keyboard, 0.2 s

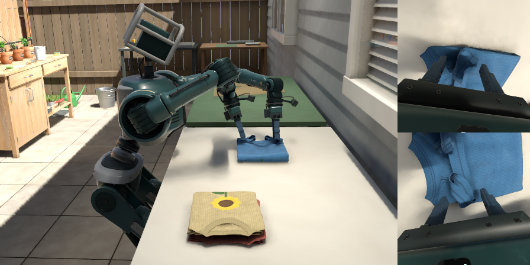R 169 528 1645, 30 92 -24, -8 -23 -97, 68. L 308 532 1636, 3 97 -24, -9 -24 -97, 70. Base. Camera 1387, -1 30 95, 100 3 0

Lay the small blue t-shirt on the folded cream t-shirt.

R> r1 w1 i1 z3 L> r1 i1 z2
